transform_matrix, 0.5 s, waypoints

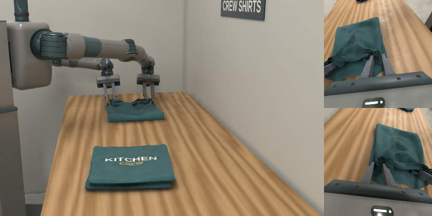R 666 -196 34, -46 -54 -71, -81 57 9, 30. L 495 -75 34, -37 -63 -69, -81 57 -9, 30. Base. Camera -817 -1775 564, 68 68 -26, 71 -71 0
right matrix: -0.358 -0.813 -0.458 0.666 -0.618 0.574 -0.536 -0.196 0.699 0.091 -0.709 0.034; gripper: 0.030
left matrix: -0.449 -0.815 -0.367 0.495 -0.528 0.573 -0.627 -0.075 0.721 -0.087 -0.687 0.034; gripper: 0.030
base: 0.000 0.000 0.000

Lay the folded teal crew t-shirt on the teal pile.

right matrix: -0.394 -0.817 -0.421 0.685 -0.667 0.570 -0.480 -0.182 0.632 0.092 -0.769 0.040; gripper: 0.037
left matrix: -0.478 -0.817 -0.323 0.501 -0.581 0.569 -0.582 -0.053 0.659 -0.091 -0.746 0.039; gripper: 0.037
